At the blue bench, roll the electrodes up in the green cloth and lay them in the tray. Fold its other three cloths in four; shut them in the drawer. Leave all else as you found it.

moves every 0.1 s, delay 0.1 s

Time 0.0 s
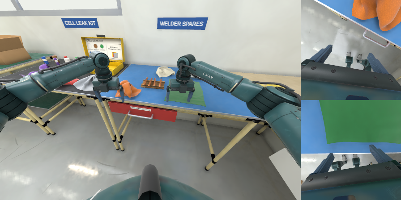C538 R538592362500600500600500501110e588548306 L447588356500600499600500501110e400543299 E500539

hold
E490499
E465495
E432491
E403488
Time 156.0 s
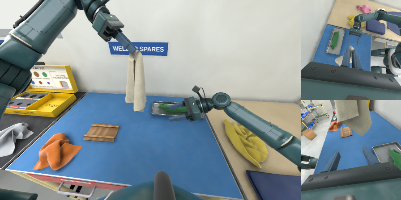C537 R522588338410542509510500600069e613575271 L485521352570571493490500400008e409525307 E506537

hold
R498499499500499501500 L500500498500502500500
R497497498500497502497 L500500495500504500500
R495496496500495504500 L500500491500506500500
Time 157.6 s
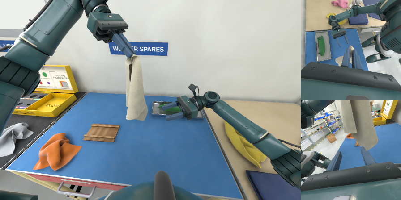C537 R514581331405521479479503598058e603581278 L485521337562571467453500412008e412527309 E506537

R493495494499493505497 L499500488500509500500
R494495495499493505500 L499500488499509500500
R494494494499493505500 L500500489499509500500
R494494494499493505500 L500500488500509500500e502498500
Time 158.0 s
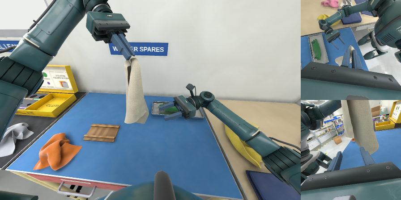C537 R511578328406514469469503595055e599582280 L485521331557571459441500419007e414528310 E506537

R494494494499493505497 L500500488500509500500
R495494495499493505500 L499500488500509500500
R495494495499493505500 L499500488500509500500
R495495495499494504500 L499500490500508500500
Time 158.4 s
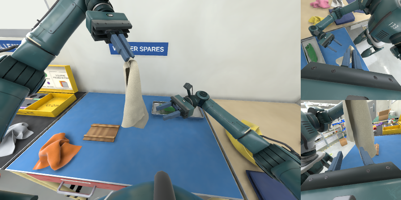C537 R509575326409506459459502591052e595583283 L485521326551571451431500428007e415527310 E506537

R495495495499495504500 L499500491500507500500
R497496497499496503500 L500500493500505500500
R498498498499497502497 L500500495500504500500
hold
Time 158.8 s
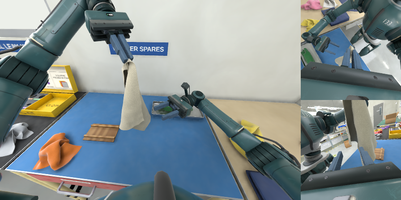C537 R507573324412501452452500588052e591584285 L484521322546571446424500435007e416528311 E506537

hold
hold
hold
hold
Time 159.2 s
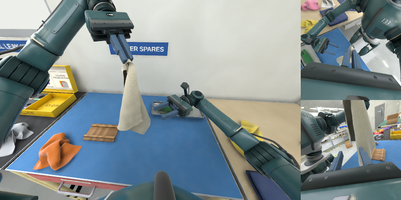C537 R507573324413500451451500587049e590584285 L484521322545571445423500437007e417528311 E506537

hold
hold
hold
hold
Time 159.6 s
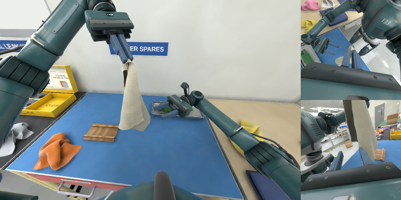C537 R507573324413500451451500587049e590584285 L484521322545571445423500436007e417528311 E506537

hold
hold
hold
hold
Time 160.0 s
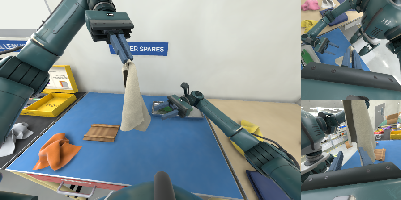C537 R507573324413500451451500587049e590584285 L484521322545571445423500436007e417528311 E506537

hold
hold
hold
hold
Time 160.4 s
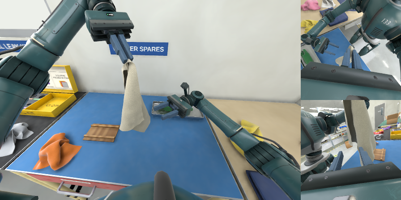C537 R507573324413500451451500587049e590584285 L484521322545571445423500436007e417528311 E506537

hold
hold
hold
hold
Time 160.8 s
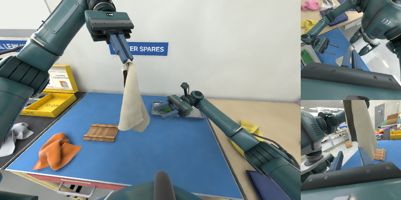C537 R507573324413500451451500587049e590584285 L484521322545571445423500436007e417528311 E506537

hold
hold
hold
hold
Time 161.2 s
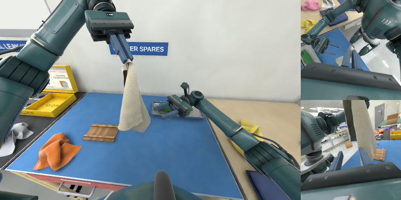C537 R507573324413500451451500587049e590584285 L484521322545571445423500436007e417528311 E506537

hold
R497500497
R493499494500500500495
R490499491
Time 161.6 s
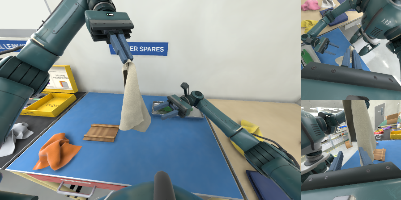C537 R506573323413500451451500587049e590584285 L484521322545571445423500436007e417528311 E506537

R487499490500500500493e501501498
R486499489
R486499489
R485500489
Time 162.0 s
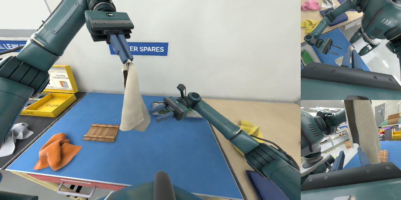C537 R501573319413500451451500587041e590586284 L484521322545571445423500436007e417528311 E506537

R484500490
R484500490
R485500491
R486500492
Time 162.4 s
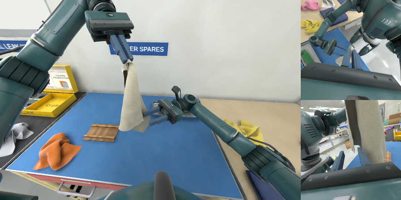C537 R495573315413500451451500587041e589587284 L484521322545571445423500436007e417528311 E506537

R487500493
R490500495
R493500497
hold
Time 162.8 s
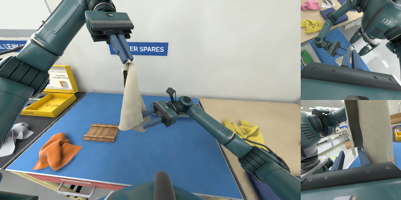C537 R489573312413500451451500587041e586589284 L484521322545571445423500436007e417528311 E506537

hold
hold
hold
hold
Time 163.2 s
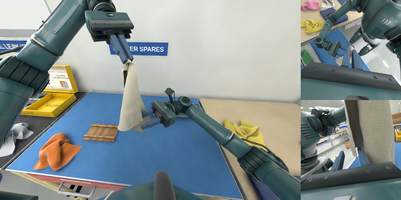C537 R488573311413500451451500587041e586589284 L484521322545571445423500436007e417528311 E506537

hold
hold
hold
hold
